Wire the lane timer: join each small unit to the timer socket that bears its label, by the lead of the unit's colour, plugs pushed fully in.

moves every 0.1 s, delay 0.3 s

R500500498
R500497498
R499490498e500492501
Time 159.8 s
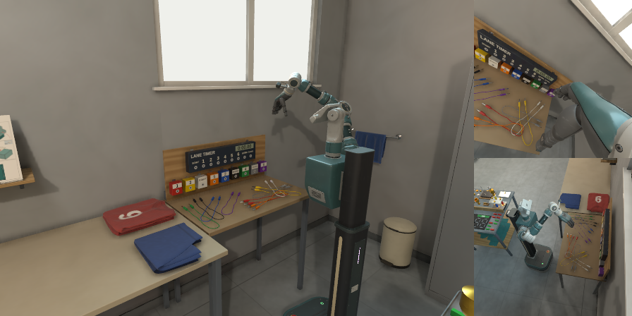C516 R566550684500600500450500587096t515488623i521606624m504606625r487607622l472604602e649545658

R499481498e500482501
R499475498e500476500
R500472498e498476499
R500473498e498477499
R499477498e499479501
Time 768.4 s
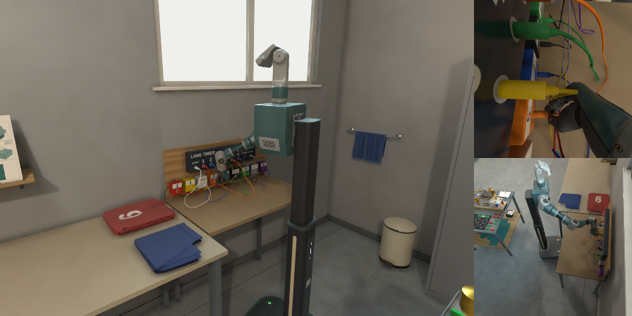C516 R466671708443579523582550530000t508538624i525553627m504551627r490541561l479540555e542582680

Rt510521492i495485494m503487493r500500499
Rt509522491r500500499
Rt510523491i495483493m500485491r500500499
hold
Rt510525490i495482493m498484491r500501499l500501499
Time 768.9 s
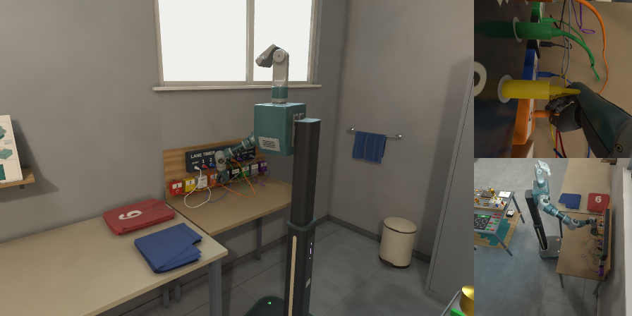C516 R466671708443579523582550529000t508540623i525554627m506551627r490542559l478541554e542582679

Rt510526489i496481492m497484490
Rt511527488m497484490r500501498
Rt511529487i492482492l501500499
Rt512529487i496479491m498484490
Rt512530487i495479491
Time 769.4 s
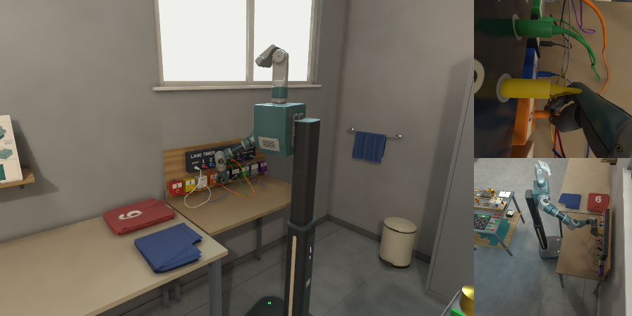C516 R466672709443579523582550529000t506540623i523554627m506548626r490543558l478541553e541582679

Rt512530486m498485491l500500499
Rt512530485i493478490m498485490r499500499
R499496501t511524489i494483493m499490493r499500500l500500501
R503497497t510506497i497498498m500505498r500499502l500500503
R504497496t509488501i498511499m501514499r500498507l501497505
Rt507484502i496515499m501517501r500499505l501498506
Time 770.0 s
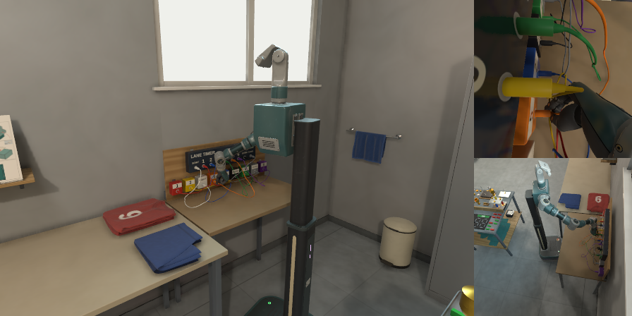C516 R466672708443579523581550529000t507541623i527553627m506547625r490543557l478541552e541582679

R504496498t506483502i499515499m500520502
R504496499t504487501i499513499m499517501r500500502l500500503
R505495498t501497500i499510499m499514500r500500502
R506492498t499501500m499510501r500500502
R509487497t499503500r500500502
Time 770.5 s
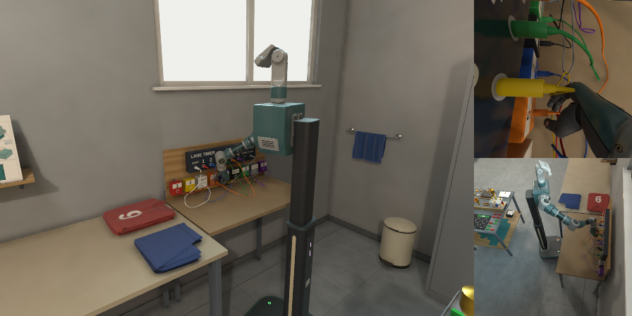C516 R466671707442578523581551530028t516524624i523567625m506567624r490541563l479539558e544581681

R511483496t499502500m500505502
R512480494i501501501m501502501r500499501
R511478491499499499500i501497501m501496500
R514476485497498499500i501495501m501493500
R519473479497497498500i500495501m500493500
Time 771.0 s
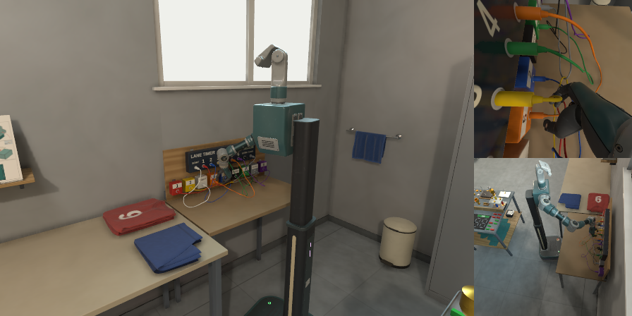C516 R471664706443579523581550530035t515525624i523574624m506576626r490541566l478539559e550577684

R523474473499495496500
R523477468501491493500i500498500
R520480464503489491500
R517483461504489490500e497491502
R514485458505490489500
